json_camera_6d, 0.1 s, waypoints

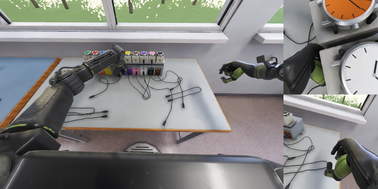R 421 -96 510, -40 38 83, 19 -86 48, 13, tips 17 27 106, 17 67 108, 6 43 74, -10 40 66, -21 39 60. L -147 -162 744, 41 21 88, 86 -41 -30, 11, tips 15 -29 106, 18 -67 108, 6 -44 70, -10 -41 60, -22 -40 55. Base. Head 1 56. Camera 559, 0 -56 -83
{"right": {"position": [0.421, -0.096, 0.510], "rotation": [-0.897, -0.349, -0.272, 0.186, -0.855, 0.483], "gripper": 0.013, "thumb": [0.017, 0.027, 0.106], "index": [0.017, 0.067, 0.108], "middle": [0.006, 0.043, 0.074], "ring": [-0.010, 0.040, 0.066], "little": [-0.021, 0.039, 0.060]}, "left": {"position": [-0.147, -0.162, 0.744], "rotation": [-0.297, -0.887, 0.353, 0.860, -0.409, -0.304], "gripper": 0.011, "thumb": [0.015, -0.029, 0.106], "index": [0.018, -0.067, 0.108], "middle": [0.006, -0.044, 0.070], "ring": [-0.010, -0.041, 0.060], "little": [-0.022, -0.040, 0.055]}, "base": [0.000, 0.000, 0.000], "head": [0.021, 0.970]}

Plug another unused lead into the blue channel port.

{"right": {"position": [0.421, -0.096, 0.510], "rotation": [-0.897, -0.351, -0.269, 0.189, -0.853, 0.486], "gripper": 0.014, "thumb": [0.016, 0.027, 0.106], "index": [0.017, 0.067, 0.108], "middle": [0.007, 0.044, 0.074], "ring": [-0.010, 0.040, 0.066], "little": [-0.021, 0.039, 0.059]}, "left": {"position": [-0.148, -0.161, 0.744], "rotation": [-0.245, -0.917, 0.315, 0.868, -0.352, -0.350], "gripper": 0.010, "thumb": [0.016, -0.029, 0.107], "index": [0.018, -0.066, 0.107], "middle": [0.006, -0.043, 0.073], "ring": [-0.010, -0.042, 0.064], "little": [-0.021, -0.040, 0.058]}, "base": [0.000, 0.000, 0.000], "head": [0.020, 0.963]}
